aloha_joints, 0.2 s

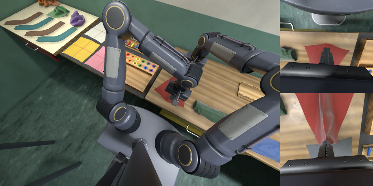R joints -14 44 14 79 -30 70 -138, 521 -49 939, 0 0 -100, 6 100 0, 2. L joints -6 44 58 114 -49 72 -93, 291 -33 939, 0 0 -100, 6 100 0, 0. Torso joints 473. Base. Head 30 66. Camera 25 29 1463, 35 20 -92, 50 -87 0
[-0.106, 0.763, 1.018, 1.982, -0.847, 1.253, -1.620, 0.00, -0.243, 0.770, 0.248, 1.377, -0.523, 1.213, -2.411, 0.02, 0.473, 0.000, 0.000, 0.000, 0.519, 1.154]

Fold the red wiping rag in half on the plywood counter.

[-0.118, 0.743, 1.042, 1.941, -0.808, 1.301, -1.640, 0.02, -0.253, 0.742, 0.243, 1.353, -0.504, 1.260, -2.433, 0.03, 0.473, 0.000, 0.000, 0.000, 0.519, 1.154]
